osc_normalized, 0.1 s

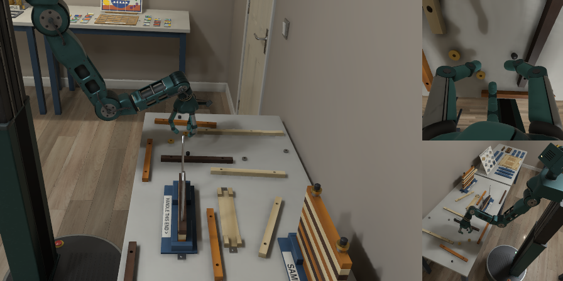R 503 151 79, 0 0 -100, -47 -89 0, 49, tips 0 -33 152, 29 17 152, -28 16 152. Base. Camera 434 -1281 864, 11 86 -50, 99 -9 6

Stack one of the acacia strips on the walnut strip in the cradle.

[0.000, 0.000, 0.000, 0.000, 0.000, 0.000, 0.33, 0.000, 0.000, 0.000, 0.000, 0.000, 0.000, 0.000, 0.000, 0.000, -0.001, 0.000, 0.016]
